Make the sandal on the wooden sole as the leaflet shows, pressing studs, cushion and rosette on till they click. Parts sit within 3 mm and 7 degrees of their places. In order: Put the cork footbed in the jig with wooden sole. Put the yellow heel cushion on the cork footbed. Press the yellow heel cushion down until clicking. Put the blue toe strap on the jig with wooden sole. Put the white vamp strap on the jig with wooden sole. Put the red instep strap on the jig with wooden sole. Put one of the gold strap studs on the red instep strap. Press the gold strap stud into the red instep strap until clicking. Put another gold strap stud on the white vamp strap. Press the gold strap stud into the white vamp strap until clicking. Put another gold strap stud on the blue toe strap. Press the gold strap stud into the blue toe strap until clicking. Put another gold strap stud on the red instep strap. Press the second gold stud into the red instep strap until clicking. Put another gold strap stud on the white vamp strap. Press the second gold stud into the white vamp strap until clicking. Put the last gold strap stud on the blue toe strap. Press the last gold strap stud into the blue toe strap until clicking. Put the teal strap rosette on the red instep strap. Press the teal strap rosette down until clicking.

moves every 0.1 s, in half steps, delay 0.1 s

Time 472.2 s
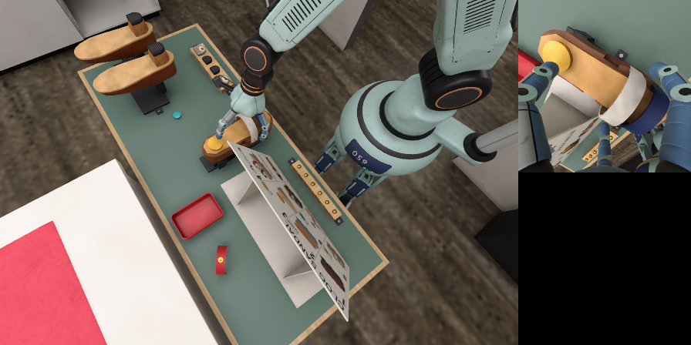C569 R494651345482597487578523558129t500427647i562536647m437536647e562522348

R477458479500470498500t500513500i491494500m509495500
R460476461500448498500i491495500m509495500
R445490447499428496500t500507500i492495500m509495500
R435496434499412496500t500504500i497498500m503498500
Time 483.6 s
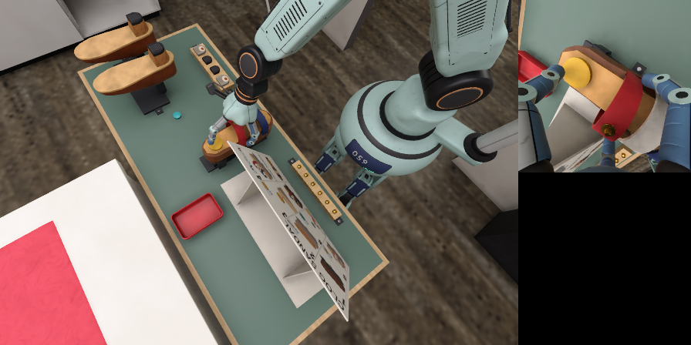C569 R487658340472594482577533555110t500435647i548538647m452540647e555527347

Ri505501499m497502499
Ri505498499m496500499
Ri506494500m495496500
Rm495493500
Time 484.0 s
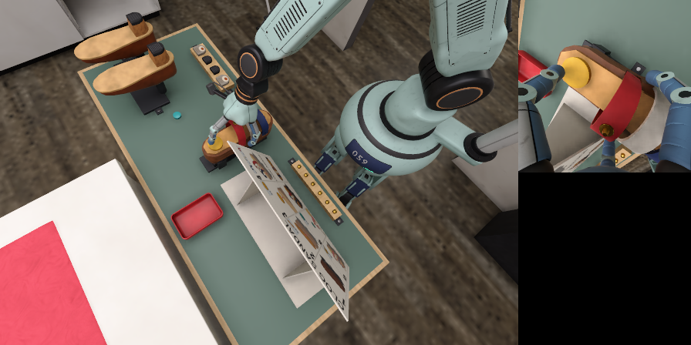C569 R487658340472594482577533555115t500435647i554537647m448540646e555527347

Ri503496500m496493501
Rm497496500
hold
hold
R500474500
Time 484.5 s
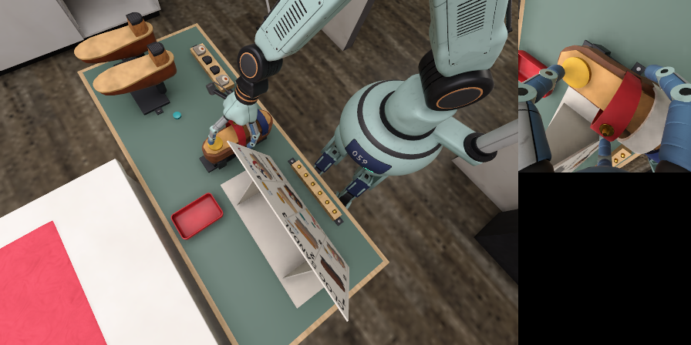C569 R487658340472594482577533555116t500434647i557533647m443533646e555527347

R500448500
R502434502
R500434498500498500500t500505500i496497500m505497500
R487442490502492500500
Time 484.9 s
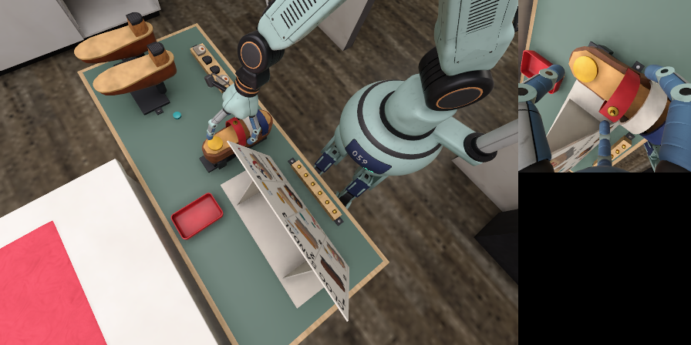C569 R487646340472594482577533555115t500435647i557533647m443533646e563521347

R469458476504484497500i496497500m505497500
R437478454506470497500t500502500i495498500m505497500
R410492433508458497500i495498500
R399500423510452497500t500502500
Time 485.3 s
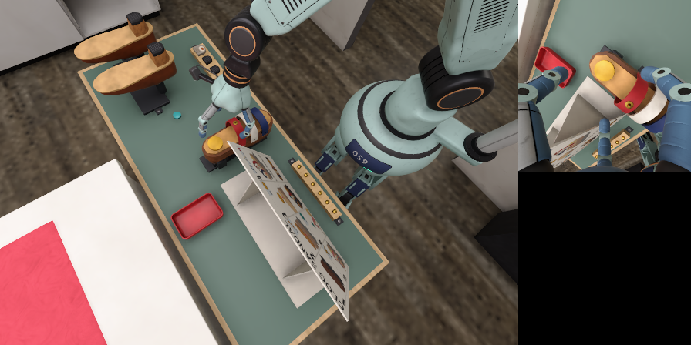C569 R477639332476595481566530569103t500440647i551529647m450529646e558525343

R401500422510450499500t500503500
R405500424508450499500t500501500
R413504421508450499500t500506500i490494500m510494500
R437514420508452499500t500502500i500499500m500500501
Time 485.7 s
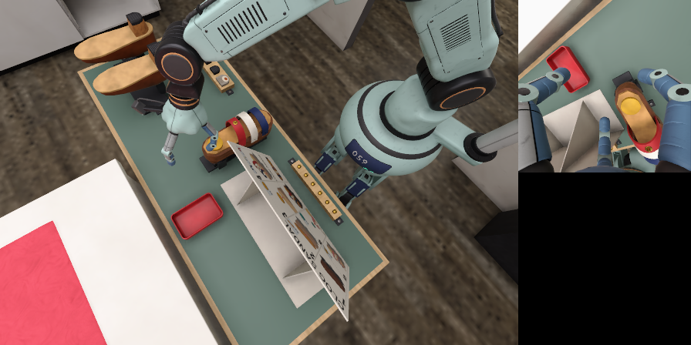C569 R456639315487597481536522590098t500442647i549528647m451528646e541543336

R465522418508452501500i502501500m498501500
R501532417510452501500
R531542415510452501500
R551548415510454501500
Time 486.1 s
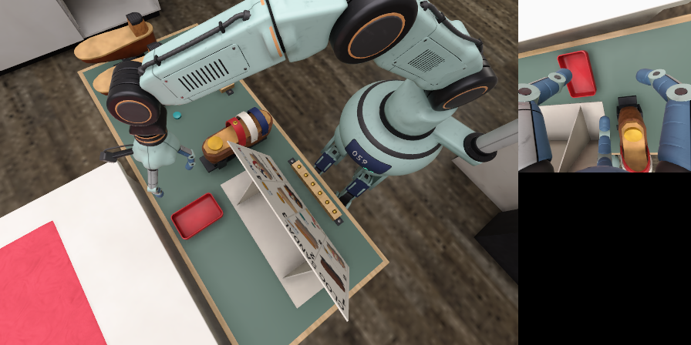C569 R452645297494599486501515599096t500444647i548528647m452528647e536554326

R565554415512454500500
R571556414512454498500
R573556414512454498500
R570556416510454499500
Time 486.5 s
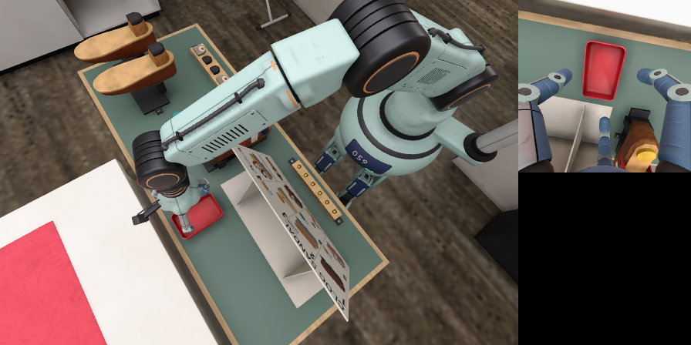C569 R467657278498600493466506594097t500444647i549528647m451528646e540557313

R566556421510458499500
R545552446508472499500
R524542471504484499500
R509524491
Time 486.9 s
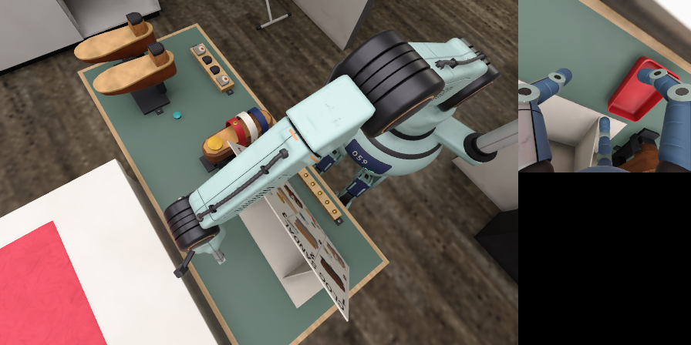C569 R479669264500600500443500582097t500444647i549528647m451528646e542562304

hold
hold
R500500500
R500504500
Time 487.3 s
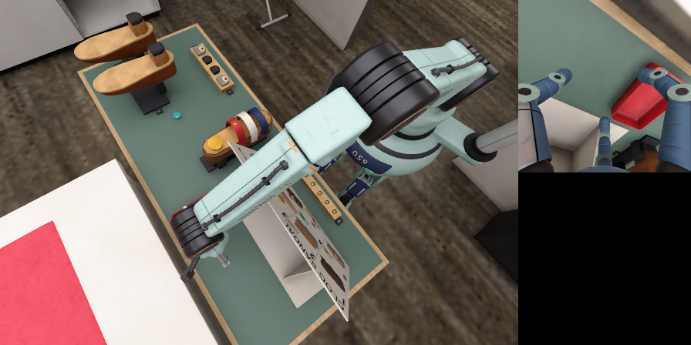C569 R479671263500600500441500581097t500444647i549528647m451528646e542562303

R498524500
R496542503
R493546505
R489538511
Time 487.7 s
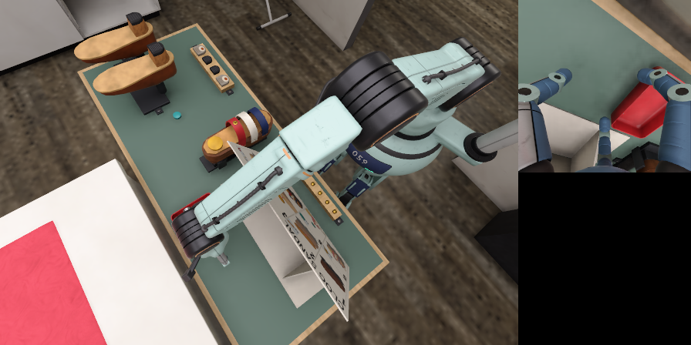C569 R478678264500600500441500581097t500444647i549528647m451528646e540567303

R483522520
R477506527
R473500528
R472500530
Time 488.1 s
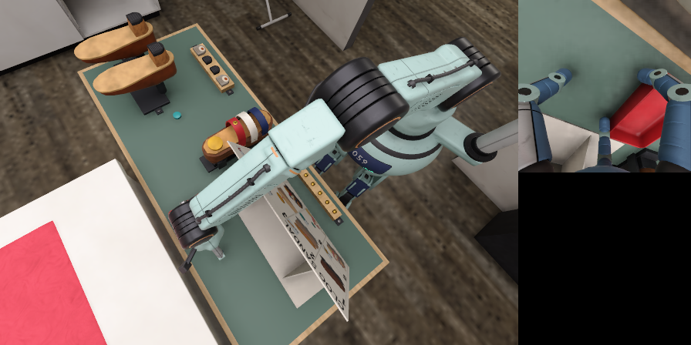C569 R474681269500600500442500581097t500444647i549528647m451528646e537570305

R474500530
R474500530
R474500530
R474500530
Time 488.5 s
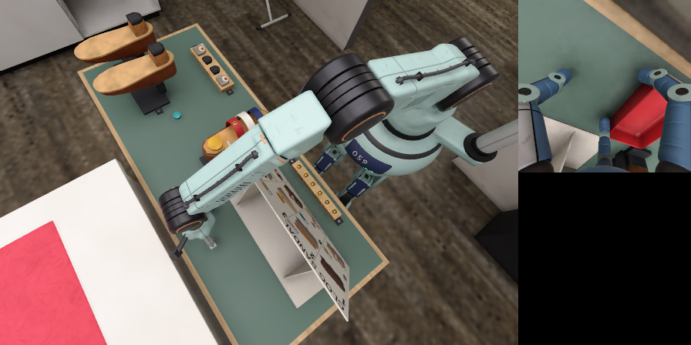C569 R468681276500600500441500581097t500444647i549528647m451528646e535573309

R475498527
R483494520
R495480505
R505462493
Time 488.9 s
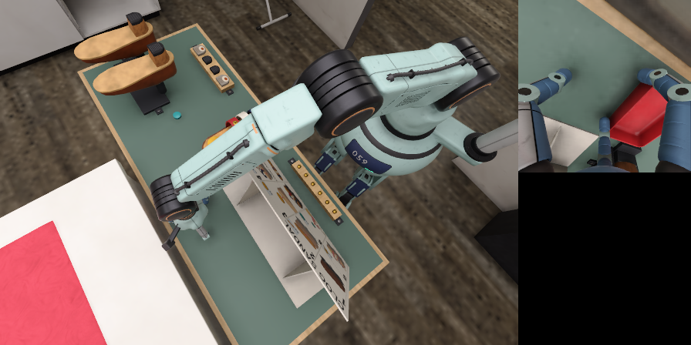C569 R464679280500600500442500581097t500444647i549528647m451528646e533573312

R507452491
R503450494
R502470498
hold
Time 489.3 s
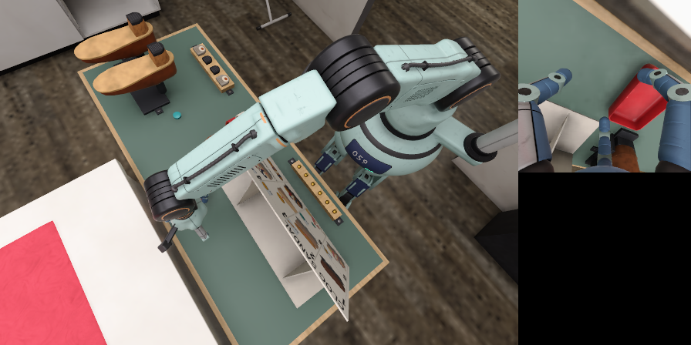C569 R465669278500600500441500581097t500444647i549528647m451528646e536567312

R500500500
hold
R500496500t500506500i495497500m505497500
R500472500t500512500i490494500m511494500
R500446500i490494499m511494499
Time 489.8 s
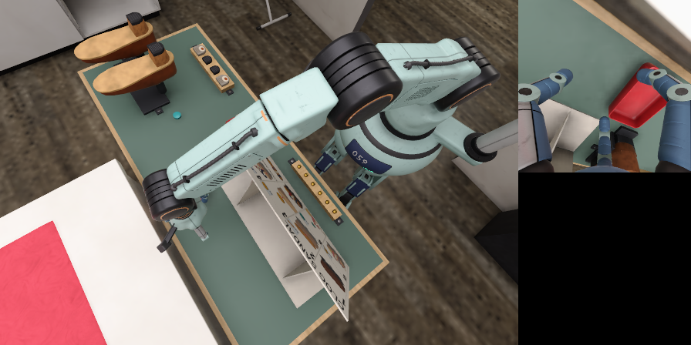C569 R465667278500600500441500581087t500449647i545526647m455526646e536565312

R502440500t500511495i490494495m511494495
R502448500t500511491i490494490m510494490
R500470500t500512487i489494487m511494487
R498490500t500512490i490494491m510495491
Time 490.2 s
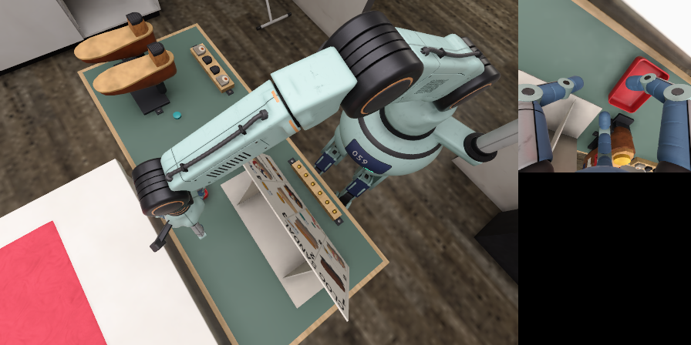C569 R465656278500600500441500581054t500465638i530517637m470517637e538560313

Ri495497496m505497496
Ri497498499
Ri497498500m503498500
Rt500500501i496498498m503498498
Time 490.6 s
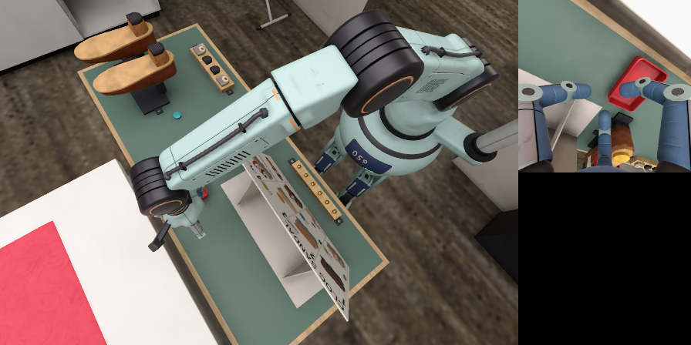C569 R465656278500600500441500581040t500473633i525514633m475514633e538560313

Rt500502501i486492493m514492493 B499498500
Rt500502499i499499499m501499499 B498494500
R500500502t500501499i502502502m498501502 B496490500
Ri506504503 B494486500
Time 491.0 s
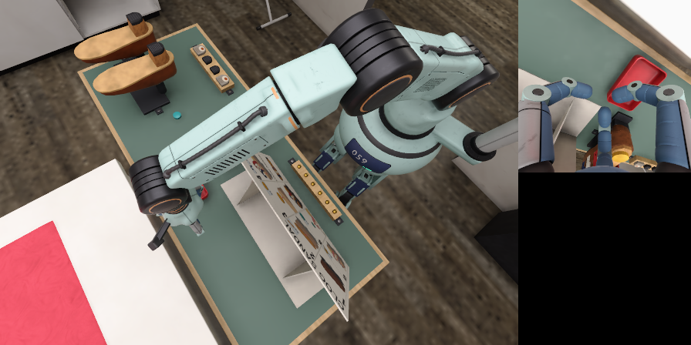C569 R464656280500600500441500581031t500474632i520511631m481511631e537560315

B492481500
B491477500
B490475500
B489472500
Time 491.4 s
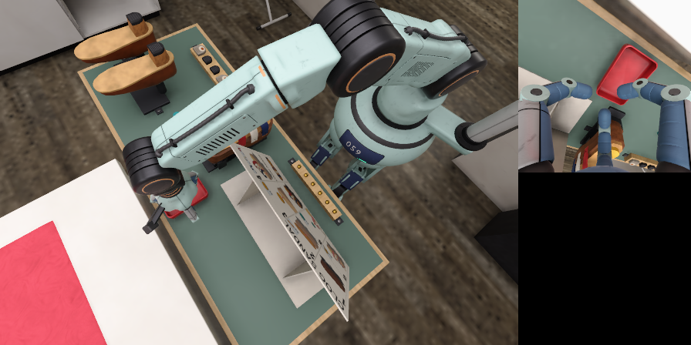C569 R459656290500600500441500581036t500474632i523513632m478513633e532560324

B487469500
B486467500
B485464500
B485463500
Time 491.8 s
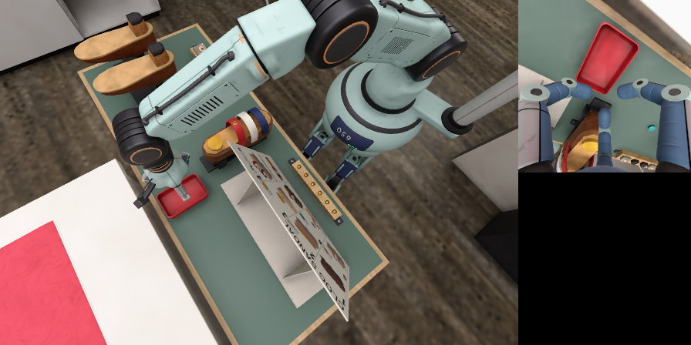C569 R452656304500600500441500581036t500474632i523513632m478513633e525560338

B485462500
B485463500
B485463500
B485464500
